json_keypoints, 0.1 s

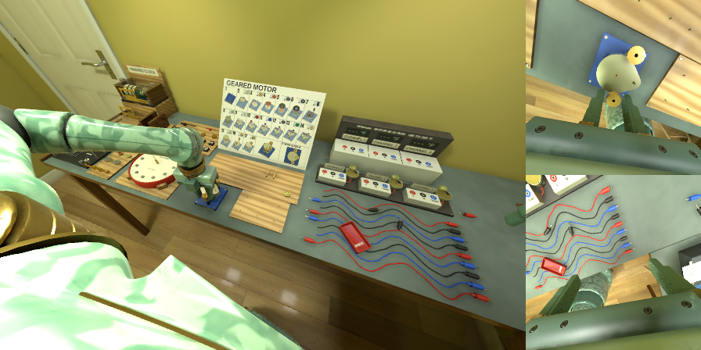R 519 -355 232, 0 0 -100, 0 -100 0, 110. L 345 371 60, 0 0 -100, 35 -94 0, 29. Base. Camera 147 39 533, 58 33 -74, 49 -87 0
{"right": {"points": [518.7, -355.4, 352.3, 518.7, -290.4, 232.3, 518.6, -420.4, 232.3]}, "left": {"points": [345.0, 371.0, 180.3, 353.7, 348.0, 60.3, 336.5, 394.4, 60.3]}, "base": [0.0, 0.0, 0.000]}

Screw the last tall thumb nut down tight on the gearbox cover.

{"right": {"points": [518.7, -355.5, 352.2, 518.7, -290.4, 232.3, 518.7, -420.4, 232.2]}, "left": {"points": [345.3, 370.9, 180.6, 363.6, 354.6, 60.5, 326.2, 386.8, 60.6]}, "base": [0.1, 0.0, 0.000]}
